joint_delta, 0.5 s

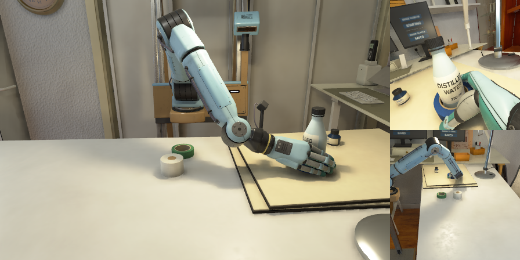R joints 5 50 30 101 83 43 -86, 759 318 41, -44 68 -58, 75 64 18, 96, tips 14 -14 122, 20 100 126, 5 111 124, -12 108 121, -28 102 104. Torso joints 622. Camera 1497 8 401, -94 -3 -34, -2 100 -3

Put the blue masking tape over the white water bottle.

R499500499500498499504500t500497499i500502499m500502499r500502499l499501499
